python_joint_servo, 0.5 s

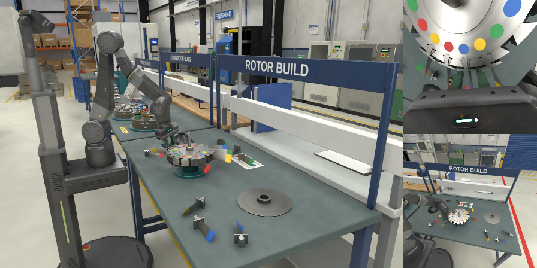R joints 27 23 109 18 41 -151, 384 -187 98, 22 11 -97, -91 -34 -25, 30. Torso joints 472. Base. Camera -52 -1519 593, 39 87 -29, 91 -42 -3
arm.servo_j([0.477, 0.397, 1.910, 0.312, 0.707, -2.636])
arm.gripper.move(0.030)
torso.move(0.472)
base.move(0.000, 0.000, 0.000)

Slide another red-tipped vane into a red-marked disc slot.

arm.servo_j([0.476, 0.316, 1.889, 0.275, 0.798, -2.573])
